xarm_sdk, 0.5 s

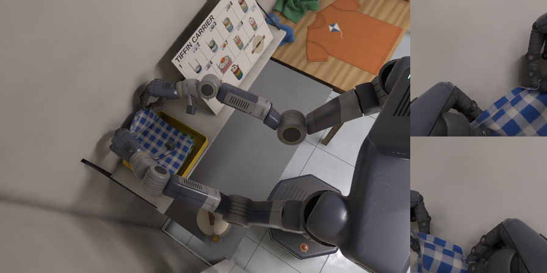R 734 175 558, 46 58 -68, 75 16 64, 0, tips 16 40 125, 24 51 125, 7 51 126, -10 43 56, -22 42 51. L 733 295 549, 62 -21 -76, -76 9 -65, 0, tips 16 -38 126, 24 -50 126, 9 -51 127, -10 -43 56, -22 -41 51. Base. Camera 206 372 1484, 29 -21 -93, -82 -56 -13
right.set_servo_cartesian([734.1, 174.9, 557.8, 136.4, -21.2, 120.8])
right.set_gripper_position(0)
right.move_thumb(15.9, 40.3, 124.9)
right.move_index(23.8, 50.8, 125.2)
right.move_middle(6.6, 50.5, 125.9)
right.move_ring(-10.0, 43.3, 55.8)
right.move_little(-21.9, 41.9, 50.9)
left.set_servo_cartesian([733.1, 295.4, 548.7, -139.5, -5.7, -101.6])
left.set_gripper_position(0)
left.move_thumb(15.8, -37.7, 125.9)
left.move_index(24.4, -49.8, 125.5)
left.move_middle(8.6, -51.1, 127.3)
left.move_ring(-10.0, -42.7, 56.1)
left.move_little(-21.8, -41.3, 50.7)
base.move(0.0, 0.0, 0.0)

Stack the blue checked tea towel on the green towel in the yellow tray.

right.set_servo_cartesian([721.1, 174.2, 544.1, 139.7, -21.9, 119.6])
right.move_thumb(17.5, 62.9, 115.6)
right.move_index(21.1, 40.7, 121.6)
right.move_middle(5.2, 40.1, 120.5)
right.move_ring(-10.2, 43.5, 55.6)
right.move_little(-21.5, 41.9, 50.8)
left.set_servo_cartesian([722.1, 295.3, 535.9, -142.8, -6.0, -101.3])
left.move_thumb(17.3, -63.7, 116.0)
left.move_index(20.9, -39.0, 121.1)
left.move_middle(5.3, -38.3, 120.1)
left.move_ring(-10.1, -42.9, 55.9)
left.move_little(-21.4, -41.4, 50.7)
base.move(0.0, 0.1, 0.0)
